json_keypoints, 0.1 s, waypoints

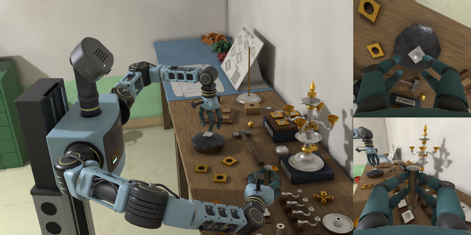R 608 -40 186, 26 97 -1, 97 -26 3, 14, tips 19 -14 131, 19 17 130, -19 16 130, -19 -15 130. L 397 445 117, 2 -3 -100, -58 82 -3, 40, tips 18 28 131, 19 -28 131, -19 -28 131, -19 28 131. Base. Camera 536 -1168 967, -16 88 -45, 99 14 -6
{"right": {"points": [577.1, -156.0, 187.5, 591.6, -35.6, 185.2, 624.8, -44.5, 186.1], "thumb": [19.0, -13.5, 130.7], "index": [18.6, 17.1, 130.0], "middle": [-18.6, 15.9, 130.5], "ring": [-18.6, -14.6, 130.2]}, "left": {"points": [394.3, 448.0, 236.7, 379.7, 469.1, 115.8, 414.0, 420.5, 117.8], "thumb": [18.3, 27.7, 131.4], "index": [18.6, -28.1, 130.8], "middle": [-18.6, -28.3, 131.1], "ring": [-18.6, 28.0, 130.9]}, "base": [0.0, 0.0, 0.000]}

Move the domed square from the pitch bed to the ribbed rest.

{"right": {"points": [577.2, -156.5, 186.4, 598.3, -37.9, 185.9, 618.5, -43.3, 186.3], "thumb": [19.0, 15.3, 113.8], "index": [17.6, -26.0, 98.0], "middle": [-19.6, -27.1, 98.5], "ring": [-19.6, 27.5, 97.1]}, "left": {"points": [381.2, 454.1, 240.2, 367.2, 478.6, 119.8, 396.4, 426.2, 120.7], "index": [18.6, -28.9, 130.7], "middle": [-18.6, -28.2, 131.2], "ring": [-18.6, 28.1, 130.8]}, "base": [0.1, -0.2, -0.001]}
